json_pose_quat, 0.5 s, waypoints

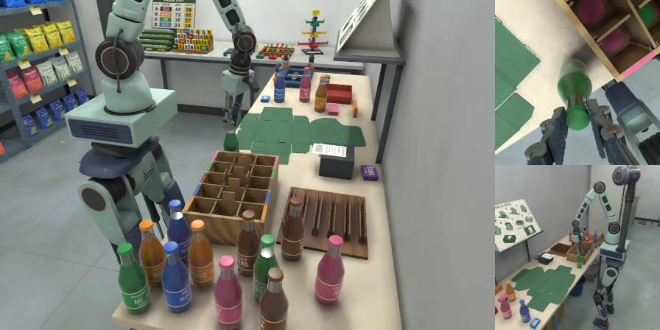R 284 176 173, -19 7 -98, -34 -94 0, 26. Base. Camera 617 -853 655, -22 83 -52, 97 26 0
{"arm": {"position": [0.284, 0.176, 0.173], "rotation": [0.016, -0.980, 0.172, 0.100], "gripper": 0.026}, "base": [0.000, 0.000, 0.000]}

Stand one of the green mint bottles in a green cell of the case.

{"arm": {"position": [0.289, 0.166, 0.260], "rotation": [0.016, -0.980, 0.173, 0.100], "gripper": 0.014}}
